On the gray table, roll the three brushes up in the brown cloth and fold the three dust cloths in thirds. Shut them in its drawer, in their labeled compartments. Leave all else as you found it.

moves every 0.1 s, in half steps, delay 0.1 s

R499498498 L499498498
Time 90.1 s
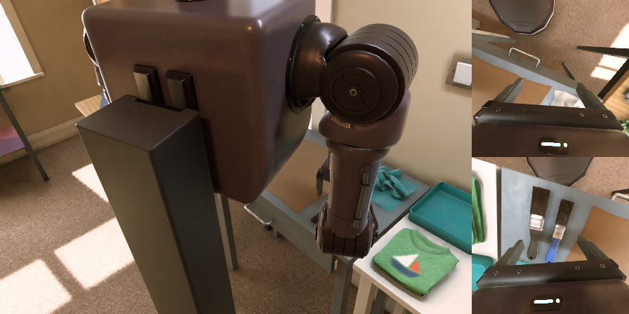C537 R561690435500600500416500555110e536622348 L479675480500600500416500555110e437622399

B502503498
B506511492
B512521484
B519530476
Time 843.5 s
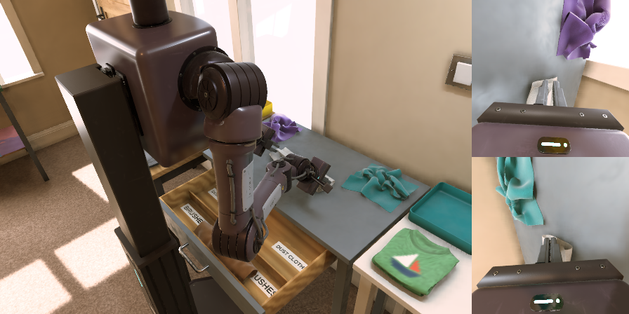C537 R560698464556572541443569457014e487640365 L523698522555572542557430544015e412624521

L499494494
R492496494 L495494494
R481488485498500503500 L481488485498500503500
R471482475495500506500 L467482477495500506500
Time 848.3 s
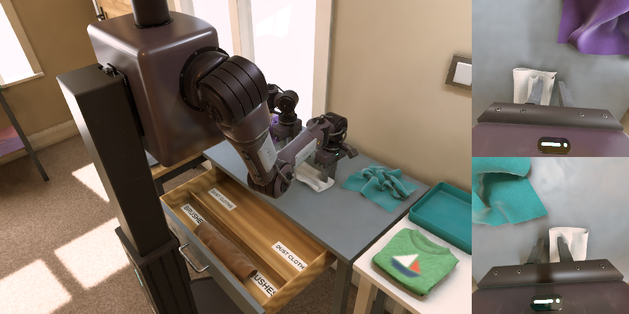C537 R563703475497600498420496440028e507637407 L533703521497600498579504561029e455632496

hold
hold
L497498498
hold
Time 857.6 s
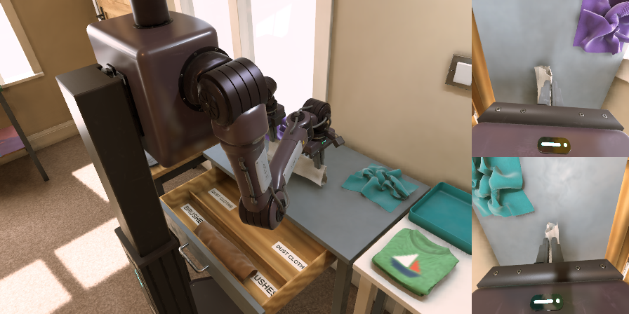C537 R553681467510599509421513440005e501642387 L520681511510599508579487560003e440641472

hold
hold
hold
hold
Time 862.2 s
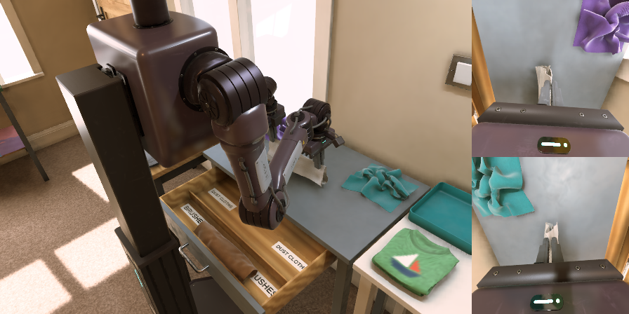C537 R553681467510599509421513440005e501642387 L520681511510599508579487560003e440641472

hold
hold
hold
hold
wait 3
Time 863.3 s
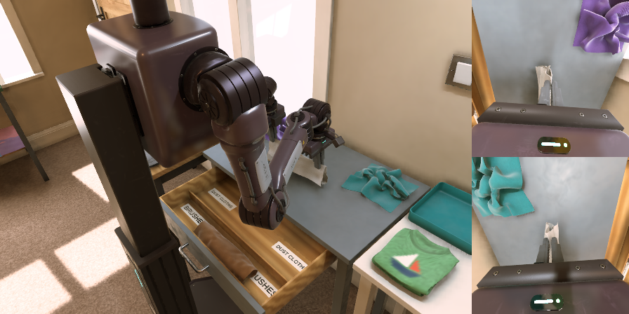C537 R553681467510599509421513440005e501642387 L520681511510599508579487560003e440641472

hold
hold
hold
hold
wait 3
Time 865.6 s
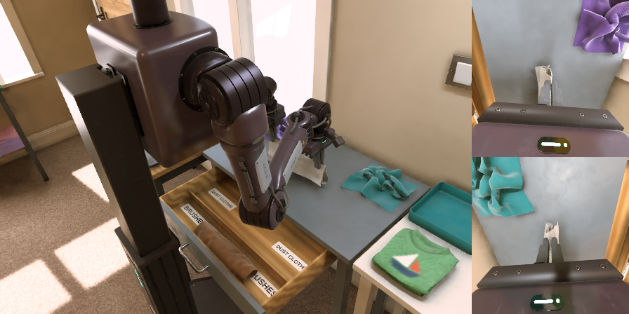C537 R553681467510599509421513440005e501642387 L520681511510599508579487560003e440641472

hold
hold
hold
hold
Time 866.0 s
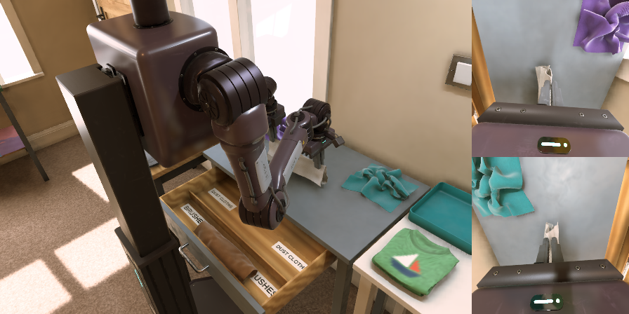C537 R553681467510599509421513440005e501642387 L519681511510599508579487560003e440641472

hold
hold
hold
hold
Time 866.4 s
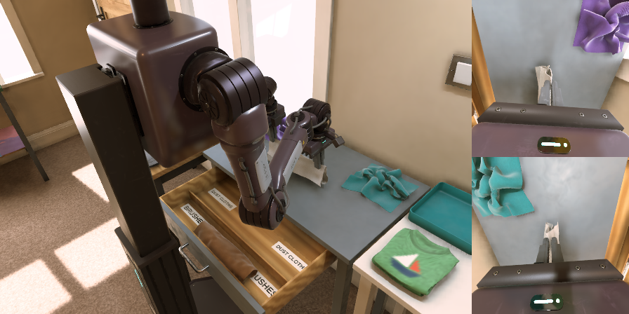C537 R553681467510599509421513440005e501642387 L520681511510599508579487560003e440641472

hold
hold
hold
hold
hold
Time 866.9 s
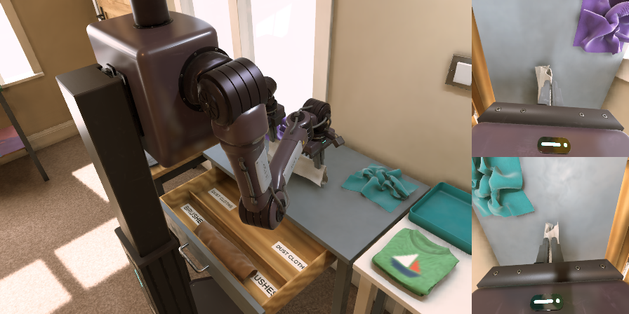C537 R553681467510599509421513440005e501642387 L520681511510599508579487560003e440641472

hold
hold
hold
hold
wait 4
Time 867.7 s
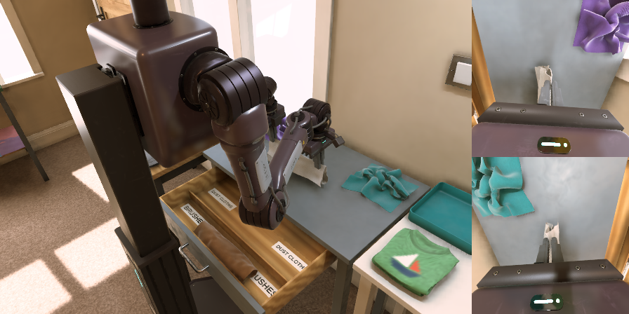C537 R553681467510599509421513440005e501642387 L520681511510599508579487560003e440641472

hold
hold
hold
hold
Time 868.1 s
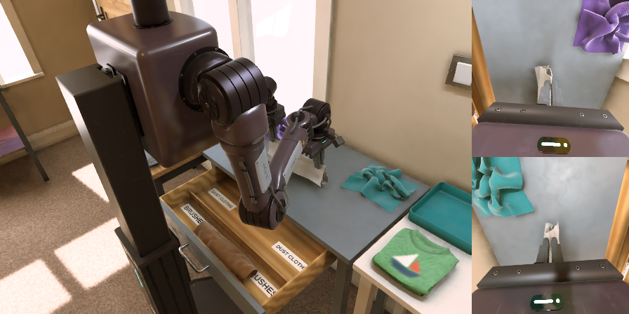C537 R553681467510599509421513440005e501642387 L520681511510599508579487560003e440641472

hold
hold
hold
hold
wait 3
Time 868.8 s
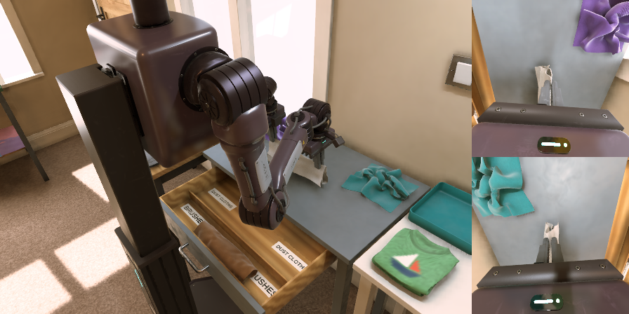C537 R553681467510599509421513440005e501642387 L520681511510599508579487560003e440641472

hold
hold
hold
hold
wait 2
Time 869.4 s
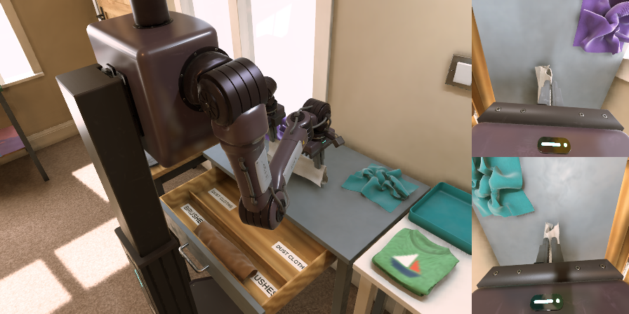C537 R553681467510599509421513440005e501642387 L520681511510599508579487560003e440641472

hold
hold
hold
hold
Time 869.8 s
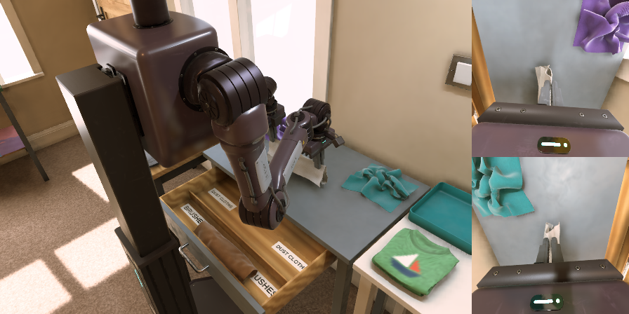C537 R553681467510599509421513440005e501642387 L520681511510599508579487560003e440641472

hold
hold
hold
hold
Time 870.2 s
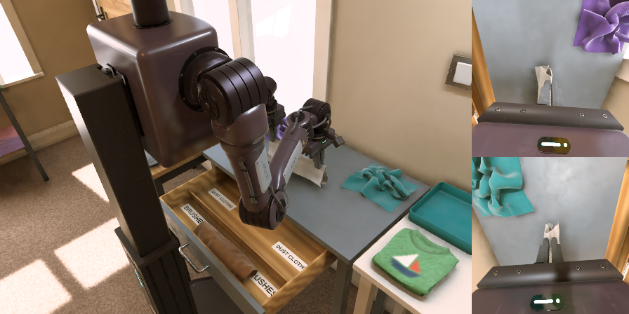C537 R553681467510599509421513440005e501642387 L520681511510599508579487560003e440641472

hold
R513508510 L511508508500500497500
R527518521498500499500 L524518518
R531526526497500500500 L529528522499500502500
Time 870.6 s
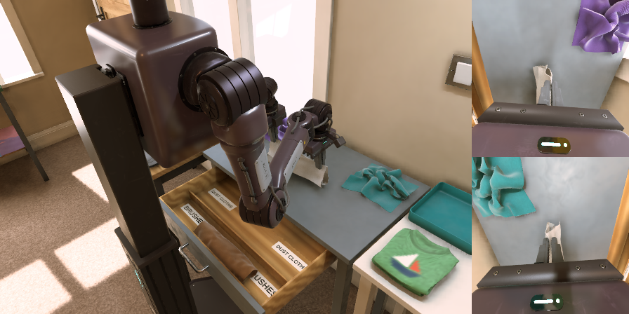C537 R555683469510599508421513440005e502642390 L522683513511599508579486560003e441641476

R529534522496500505500 L527534521496502505500
R525538519495500506500 L525536519494500505500
R524536518495500506500 L524536518494500505500
R523534515495500506500 L522534517495500506500
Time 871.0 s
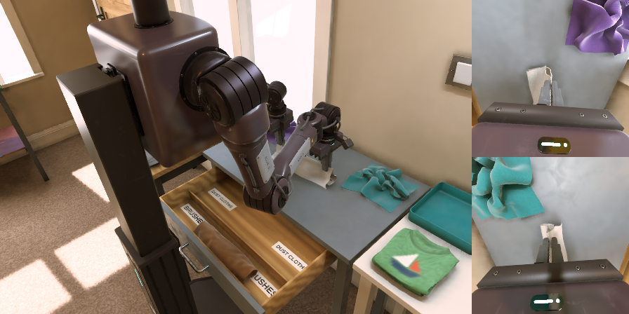C537 R561690473506600504421508440005e504640397 L528690517507600505579492560003e445639484

R521532516495500506500 L521532516495500506500
R521532516495500506500 L522530514495500506500
R521530516495500506500 L521530516495500506500
R516526509495500506500 L516526512496500505500
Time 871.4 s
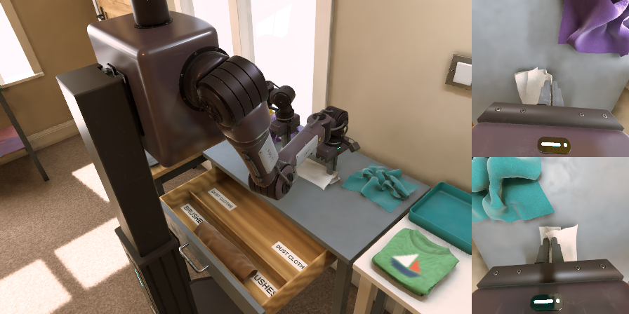C537 R567699478500600500420500440005e509636408 L533699522501600500580500560003e453633495

R508522506496500505500 L508522506498500503500
R502512501498500503500 L502510501
hold
hold
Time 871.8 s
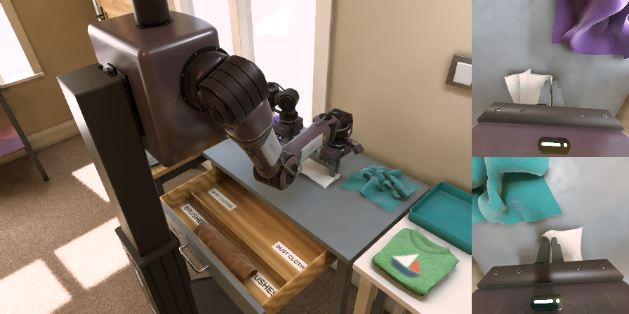C537 R568702479497600498420497440005e511635412 L535702523499600499580501560003e455631497

L498500499
hold
hold
hold
hold
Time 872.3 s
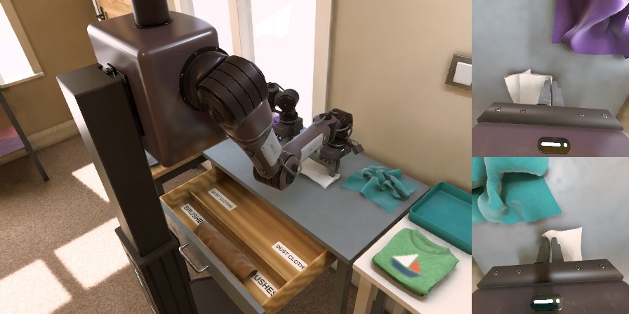C537 R568702479497600498420497440005e511634412 L535702523499600499580501560003e455631497

L497496500
hold
L498498499
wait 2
R500498497500502500521
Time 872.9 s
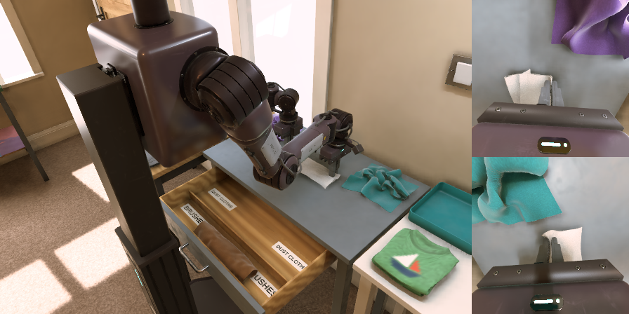C537 R568702479497600498420497440005e511634412 L535702523499600499580501560003e455631497

hold
R498494499
R498490499
R500486497
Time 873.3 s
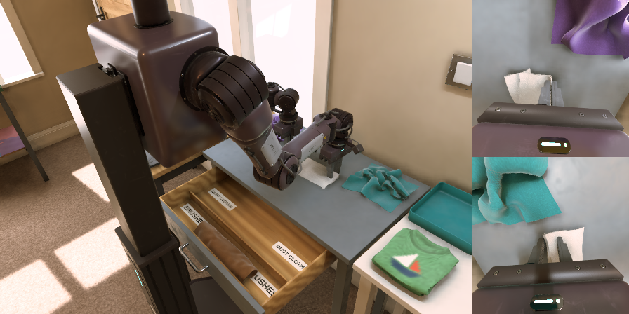C537 R568701479497600498420496440026e511635412 L535702523499600499580501560003e455631497

R501482496 L498498499
R504480495
R509480492
R521488483
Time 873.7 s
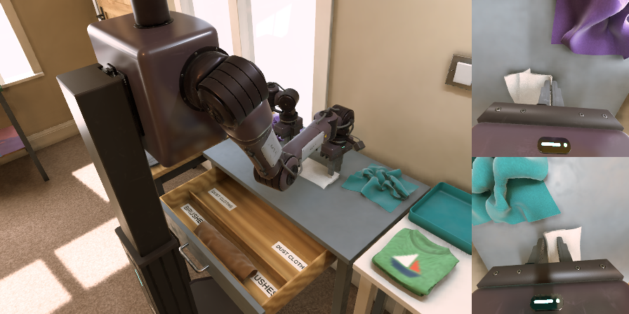C537 R569698478497600498420497440026e511635411 L535702523499600499580501560003e455631497

R528500473
R519504479
hold
hold
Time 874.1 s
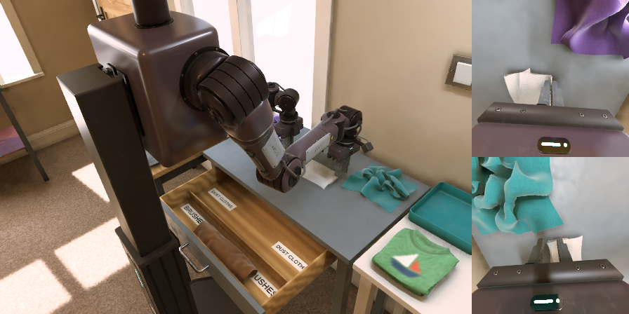C537 R574697474497600498420496440026e513635410 L535702523499600499580501560003e455631497

R497498500
hold
R499508502
R498516503500498500500
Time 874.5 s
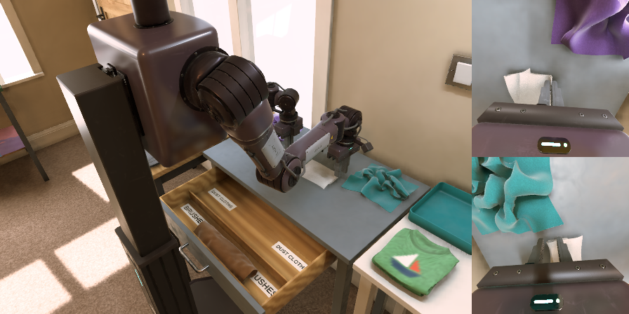C537 R573698475497600498420497440026e513635410 L535702523499600499580501560003e455631497

R498518503
R498516503
R498510503
R497502500
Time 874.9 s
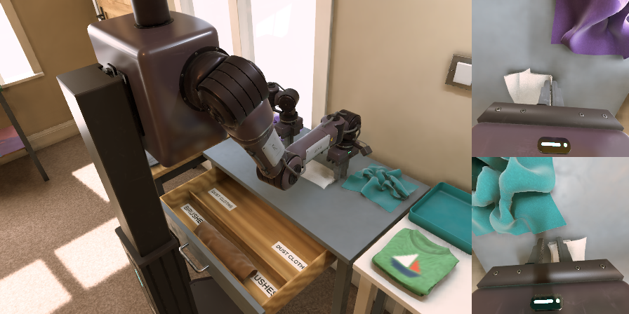C537 R573702476497600498420496440026e513634411 L535702523499600499580501560003e455631497

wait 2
R497498498500500500497
R498498499500500500496
R498498499500500500508
hold
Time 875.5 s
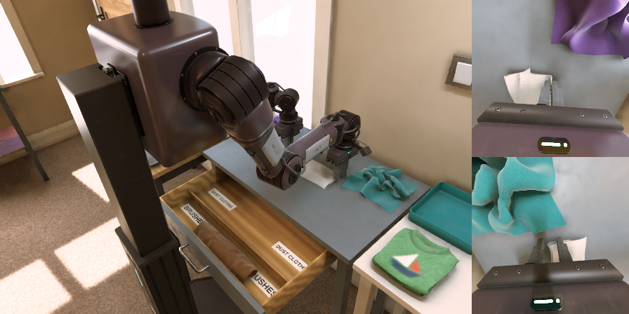C537 R573702476497600498420496440026e513634411 L535702523499600499580501560003e455631497

hold
R500498497500500500497
hold
hold
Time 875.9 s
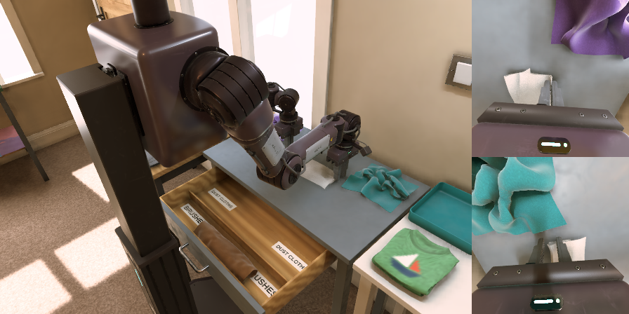C537 R573702476497600498420496440019e513634411 L535702523499600499580501560003e455631497

R498498499500500500497
hold
R497498498500500500497
hold
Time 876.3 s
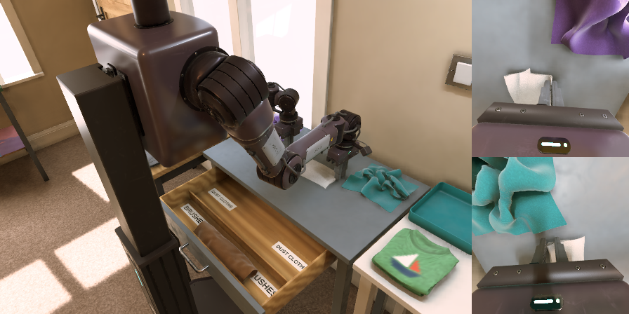C537 R573702476497600497420496440013e514634411 L535702523499600499580501560003e455631497

R498500499501500498497
hold
R498498499500500500497
hold
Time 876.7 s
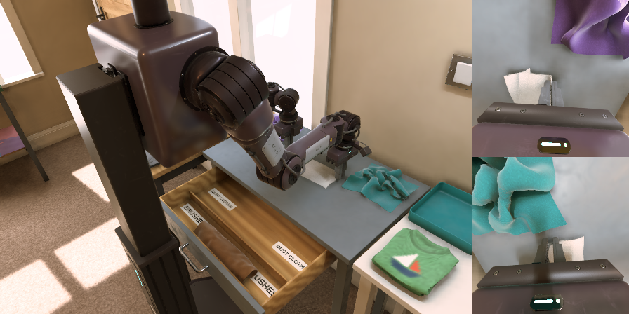C537 R573702476497600498420497440004e513634411 L535702523499600499580501560003e455631497

R498498499500500500497
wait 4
R498500499500500500508
hold
hold
hold
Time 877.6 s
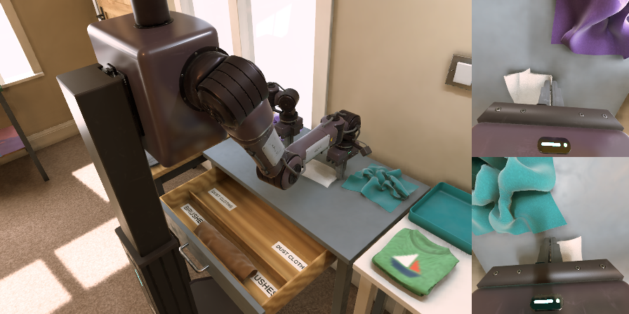C537 R573702476497600498420496440002e513634411 L535702523499600499580501560003e455631497

R497498498500500500508
hold
hold
hold
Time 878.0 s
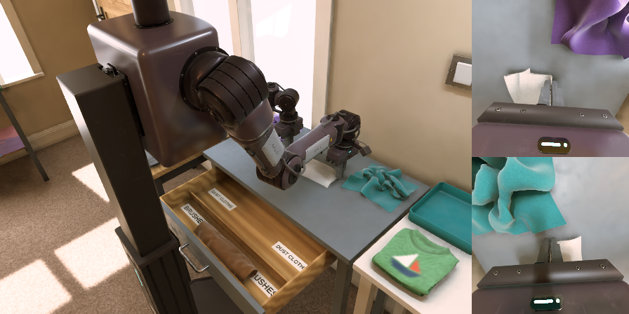C537 R573702476497600498420496440003e513634411 L535702523499600499580501560003e455631497

hold
hold
hold
R500500497500500500505
hold
R498498499
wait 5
R493480492502500497500 L497478498501500498500
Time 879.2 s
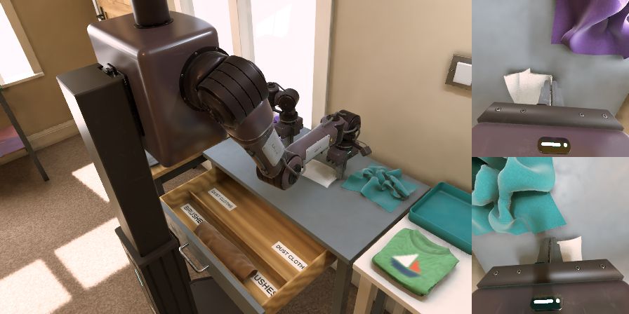C537 R573702476497600498420496440002e513634411 L535702523499600499580501560003e455631497

R487460488506500492500 L495458496502500497500
R485452486507500490500 L490452493504500495500
R485452486507500490500 L487454490508502493500
R487454488506500492500 L486454489509502492500
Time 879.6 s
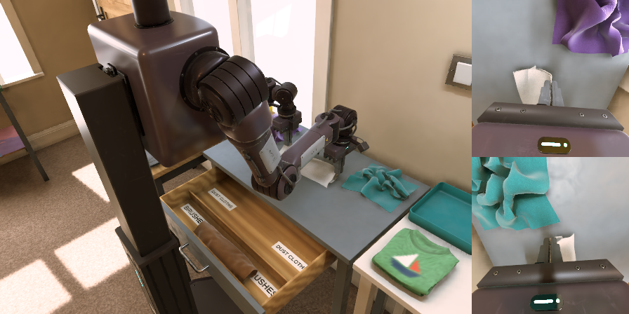C537 R570693473504600503421505440002e509638404 L534692522503600502580496560003e453634492

R487454490506500492500 L487454490507500490500
R487454490507500490500 L487454490507500490500
R486454489507500490500 L486454489507500490500
R485454486510500487500 L484454488510500487500
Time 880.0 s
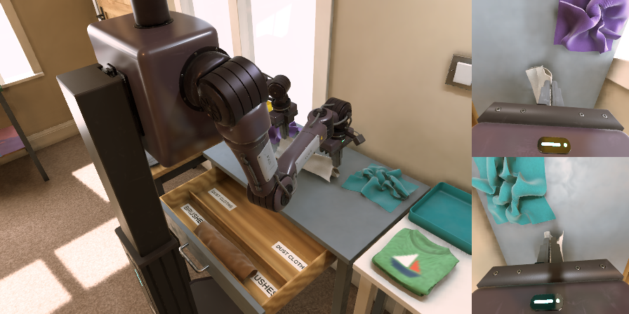C537 R568683471511599508421514440002e506640397 L531682520511599508579486559003e448638485

R484454488512500484500 L483454489511500486500
R484454488512500484500 L483454489512500484500
R484454488512500484500 L484454488513500482500
R484456488513500482500 L484456488513500482500
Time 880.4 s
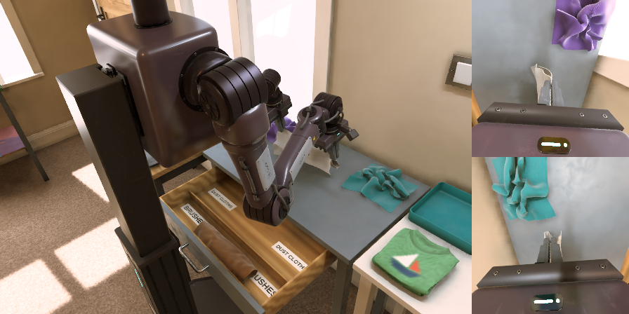C537 R565674469521596516423527442002e504641389 L528674518521596516577473558003e443640481

R484454488513500482500 L484454488513500482500
R482452487515500481500 L481452488513500482500
R482450487516500479500 L482450487516500479500
R481448485517500478500 L481448485517500478500
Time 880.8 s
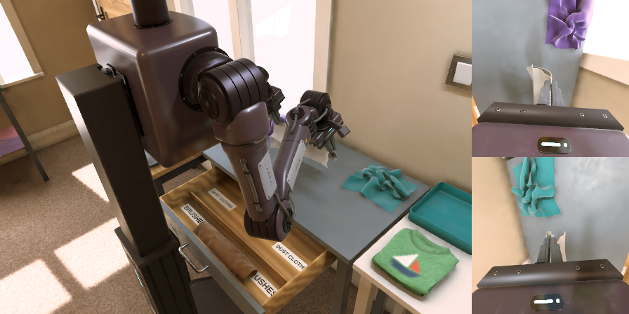C537 R562664466535590526428543446002e504641377 L524663515534590526572457554003e432642482

R481452485516500479500 L481452485515500481500
R489470492 L487472490507500488500
R497490498504500498500
R499500502
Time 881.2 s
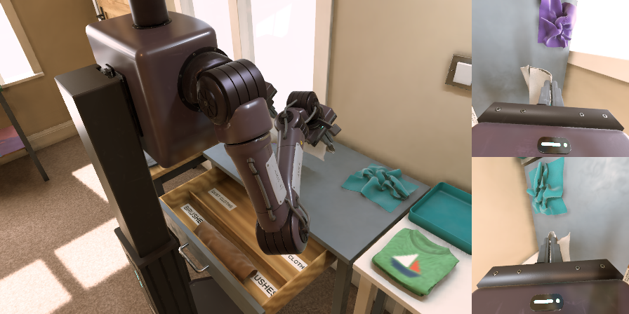C537 R559655464545583534434556450002e509638364 L521655513545583534566444550003e420640495

hold
hold
hold
hold
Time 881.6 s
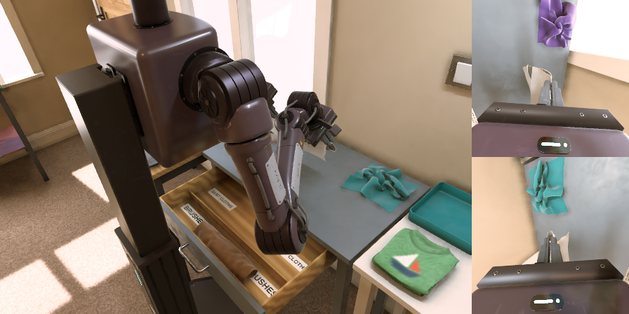C537 R559656464545583534434556450002e509638364 L522656513545583533566444550003e420640495

L498498499
hold
hold
hold
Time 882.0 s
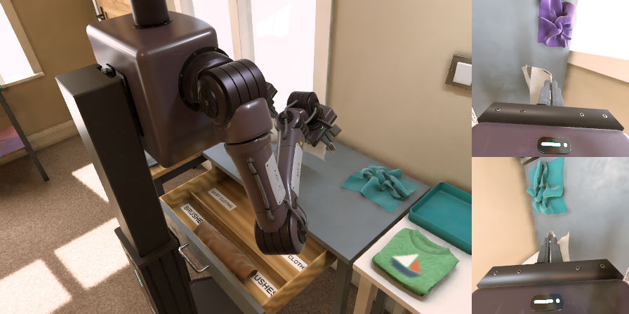C537 R559656464544583534434556450002e509638364 L522656513545583533566444550003e420640494

hold
hold
hold
hold
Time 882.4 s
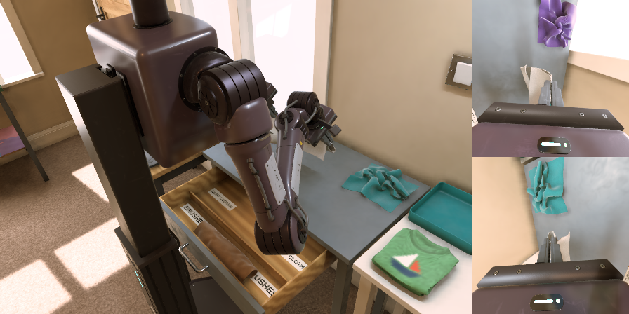C537 R559656464545583534434556450002e509638364 L522655513545583533566444550003e420640494

hold
R507474520508500486500 L523472503511500486500
R510464533513500480500 L536462502516500479500
R482534507499500502500 L497536485498500503500
